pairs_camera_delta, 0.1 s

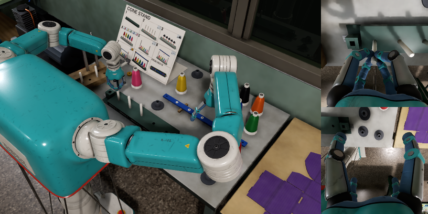R 181 34 1037, 0 70 72, 8 72 -69, 126, tips 0 -73 123, 72 0 123, 0 72 123, -72 0 123. L -208 -94 1478, 2 69 72, 100 -5 3, 5, tips 0 9 122, 10 0 122, 0 -9 123, -8 0 122. Base. Camera 1116, -1 -69 -72

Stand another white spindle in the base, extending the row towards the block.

R: position x=+0 y=+0 z=+0 index index_x=+0 index_y=+0 index_z=+0 middle middle_x=+0 middle_y=+0 middle_z=+0 ring ring_x=+0 ring_y=+0 ring_z=+0 | L: position x=+0 y=+5 z=+4 grip=-5 thumb thumb_x=+0 thumb_y=-27 thumb_z=-23 index index_x=-36 index_y=+0 index_z=-35 middle middle_x=+0 middle_y=+37 middle_z=-37 ring ring_x=+37 ring_y=+0 ring_z=-37
